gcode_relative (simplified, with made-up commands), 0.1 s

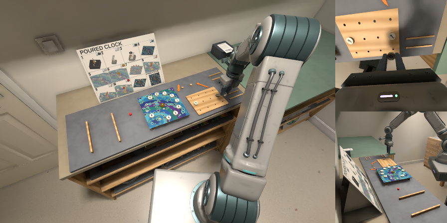R 588 -112 98, 0 0 -100, 47 -88 0, 22. Base. Camera -3 155 696, 59 4 -80, 7 -100 0

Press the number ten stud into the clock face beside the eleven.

G91 G1 X-4.3 Y21.6 Z2.2 A0.0 B-0.1 C-2.4 S16.2
